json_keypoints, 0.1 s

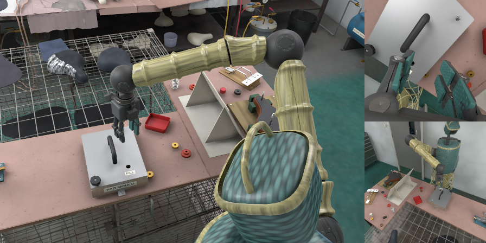R 686 46 1054, 0 1 -100, 21 -98 -1, 49. Base. Camera -99 324 1906, 61 -39 -69, -48 -87 7
{"arm": {"points": [686.3, 45.0, 1174.0, 678.9, 80.0, 1054.3, 693.5, 12.3, 1053.7]}, "base": [0.0, 0.0, 0.000]}

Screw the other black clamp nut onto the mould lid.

{"arm": {"points": [701.7, -4.1, 1192.8, 690.2, 28.7, 1072.8, 713.5, -36.5, 1072.7]}}
